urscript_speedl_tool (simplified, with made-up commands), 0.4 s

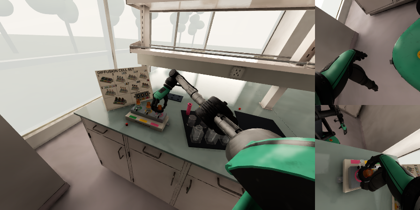R 35 381 550, -1 100 0, -84 0 -55, 54, tips 14 12 124, 23 81 125, 6 81 125, -10 40 66, -22 39 59. L -311 924 -183, -7 98 -20, 47 -14 -87, 96, tips 15 12 123, 21 -106 124, 4 -106 125, -13 -107 122, -28 -104 102. Base. Head -32 28. Camera 1342, 3 54 84, 100 -5 0

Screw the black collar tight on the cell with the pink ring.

right: speedl(in_tool([0.002, 0.001, -0.002, 0.00, 0.00, -0.02]), a=5)
right: rq_move(110)
right: set_thumb([0.000, 0.000, 0.000])
right: set_index([0.000, 0.000, 0.000])
right: set_middle([0.000, 0.000, 0.000])
right: set_ring([0.000, 0.000, 0.000])
right: set_little([0.000, 0.000, 0.000])
left: speedl(in_tool([0.000, 0.000, 0.000, 0.00, 0.00, 0.00]), a=5)
left: rq_move(0)
left: set_thumb([0.000, 0.000, 0.000])
left: set_index([0.000, 0.000, 0.000])
left: set_middle([0.000, 0.000, 0.000])
left: set_ring([0.000, 0.000, 0.000])
left: set_little([0.000, 0.000, 0.000])
set_base([0.000, 0.000, 0.000])
set_head([0.00, 0.00])
